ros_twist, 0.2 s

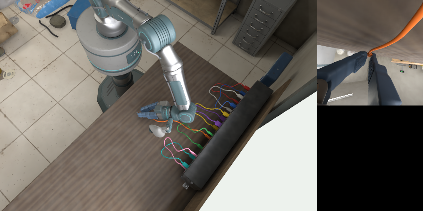R 402 -316 36, -82 -32 -47, 28 -95 15, 10. Base. Camera 658 -609 1067, -18 34 -92, 87 50 1

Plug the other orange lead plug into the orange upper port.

twist: {linear: {x: -0.001, y: 0.017, z: 0.174}, angular: {x: 0.01, y: 0.01, z: 0.35}}
gripper: {position: 0.007}
cmd_vel: {linear: {x: 0.000, y: 0.000}, angular: {z: 0.00}}
